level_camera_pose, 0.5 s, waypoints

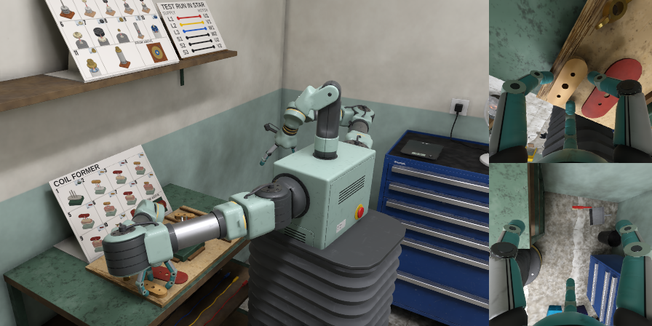R 150 672 1647, -21 91 36, 83 -2 55, 142, tips 0 -82 147, 71 41 147, -71 41 147. L -258 844 1052, 0 100 0, -50 0 87, 61, tips 0 39 147, 33 -19 146, -33 -19 147. Camera 878, 1 39 92, 100 -1 0
R538668662479591536583498555142t500500500i500500500m500500500 L435711513500600500450500587061t500500500i500500500m500500500

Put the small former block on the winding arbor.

L435711513500600500450500587050t500493500i496502500m505503500
